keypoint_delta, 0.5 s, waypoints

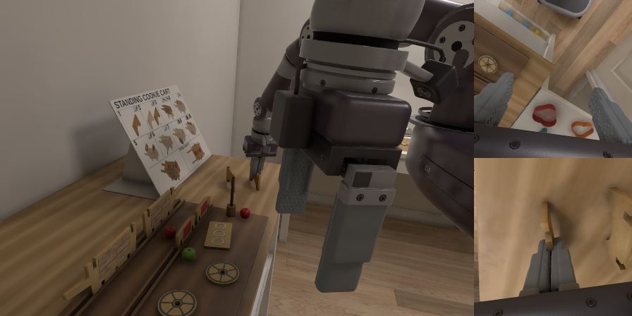R 85 387 964, -6 98 21, -97 0 -24, 6. L 73 147 240, -5 100 3, 17 4 -99, 94. Base. Camera 432, 2 33 94, 100 -7 0

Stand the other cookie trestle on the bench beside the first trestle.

R501504499494499501503499503 L500500500 B500500500
